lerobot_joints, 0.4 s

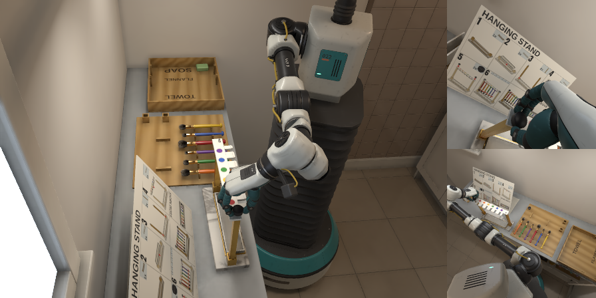R joints 77 -15 32 -42 -101 78, 675 -174 260, 1 0 -100, 27 -96 0, 21, tips 15 29 124, 24 65 125, 6 66 125, -10 43 56, -22 42 51. Torso joints 345. Base. Camera 1276 -101 1016, -72 -15 -68, -25 97 6
{"j1.pos": 76.7, "j2.pos": -14.9, "j3.pos": 32.1, "j4.pos": -42.2, "j5.pos": -101.4, "j6.pos": 77.9, "grip.pos": 22, "thumb_x.pos": 14.6, "thumb_y.pos": 28.8, "thumb_z.pos": 123.7, "index_x.pos": 23.7, "index_y.pos": 64.5, "index_z.pos": 125.4, "middle_x.pos": 6.2, "middle_y.pos": 65.8, "middle_z.pos": 125.1, "ring_x.pos": -10.1, "ring_y.pos": 42.7, "ring_z.pos": 55.7, "little_x.pos": -21.8, "little_y.pos": 41.8, "little_z.pos": 50.7, "t1.pos": 345.0, "forward.pos": 0.0, "left.pos": 0.0, "turn_left.pos": 0.0}

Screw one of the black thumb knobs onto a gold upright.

{"j1.pos": 66.1, "j2.pos": -13.8, "j3.pos": 56.9, "j4.pos": -35.1, "j5.pos": -96.1, "j6.pos": 42.8, "grip.pos": 25, "thumb_x.pos": 14.5, "thumb_y.pos": 27.4, "thumb_z.pos": 123.5, "index_x.pos": 23.6, "index_y.pos": 66.1, "index_z.pos": 125.2, "middle_x.pos": 6.1, "middle_y.pos": 67.5, "middle_z.pos": 124.9, "ring_x.pos": -10.3, "ring_y.pos": 43.0, "ring_z.pos": 55.3, "little_x.pos": -21.1, "little_y.pos": 41.0, "little_z.pos": 51.5, "t1.pos": 344.9, "forward.pos": 0.1, "left.pos": 0.0, "turn_left.pos": 0.0}
